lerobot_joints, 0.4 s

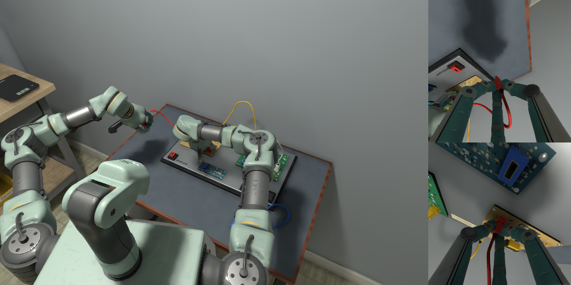R joints 92 9 -104 79 -149 98 157, 651 -53 906, 50 -23 -84, 37 93 -3, 5, tips 0 -15 150, 2 6 143, -9 5 147. L joints 88 41 -77 98 -138 91 102, 637 192 1007, 52 -15 -84, 31 95 2, 6, tips 0 11 147, 7 -9 146, -5 -9 146. Torso joints 335. Base. Camera -158 -182 1744, 70 9 -71, 14 -99 1
{"right_j1.pos": 92.0, "right_j2.pos": 9.2, "right_j3.pos": -103.5, "right_j4.pos": 79.3, "right_j5.pos": -149.0, "right_j6.pos": 97.7, "right_j7.pos": 157.0, "right_grip.pos": 3, "right_thumb_x.pos": 0.0, "right_thumb_y.pos": -15.0, "right_thumb_z.pos": 150.5, "right_index_x.pos": 1.8, "right_index_y.pos": 5.7, "right_index_z.pos": 143.2, "right_middle_x.pos": -9.2, "right_middle_y.pos": 5.1, "right_middle_z.pos": 147.4, "left_j1.pos": 87.6, "left_j2.pos": 41.2, "left_j3.pos": -76.9, "left_j4.pos": 98.0, "left_j5.pos": -138.4, "left_j6.pos": 91.1, "left_j7.pos": 101.7, "left_grip.pos": 4, "left_thumb_x.pos": 0.0, "left_thumb_y.pos": 11.3, "left_thumb_z.pos": 147.3, "left_index_x.pos": 6.8, "left_index_y.pos": -8.6, "left_index_z.pos": 146.1, "left_middle_x.pos": -5.2, "left_middle_y.pos": -8.7, "left_middle_z.pos": 145.6, "t1.pos": 334.7, "forward.pos": 0.0, "left.pos": 0.0, "turn_left.pos": 0.0}

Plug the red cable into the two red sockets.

{"right_j1.pos": 92.4, "right_j2.pos": 9.8, "right_j3.pos": -103.2, "right_j4.pos": 79.8, "right_j5.pos": -148.4, "right_j6.pos": 97.8, "right_j7.pos": 156.4, "right_grip.pos": 18, "right_thumb_x.pos": 0.0, "right_thumb_y.pos": 25.0, "right_thumb_z.pos": 121.5, "right_index_x.pos": -7.1, "right_index_y.pos": -14.7, "right_index_z.pos": 130.9, "right_middle_x.pos": 7.8, "right_middle_y.pos": -19.9, "right_middle_z.pos": 128.4, "left_j1.pos": 87.7, "left_j2.pos": 41.4, "left_j3.pos": -76.9, "left_j4.pos": 98.6, "left_j5.pos": -138.6, "left_j6.pos": 91.3, "left_j7.pos": 102.0, "left_grip.pos": 20, "left_thumb_x.pos": 0.0, "left_thumb_y.pos": -26.0, "left_thumb_z.pos": 116.8, "left_index_x.pos": -7.3, "left_index_y.pos": 18.7, "left_index_z.pos": 128.8, "left_middle_x.pos": 8.3, "left_middle_y.pos": 18.7, "left_middle_z.pos": 127.8, "t1.pos": 334.9, "forward.pos": -0.1, "left.pos": -0.2, "turn_left.pos": 0.0}
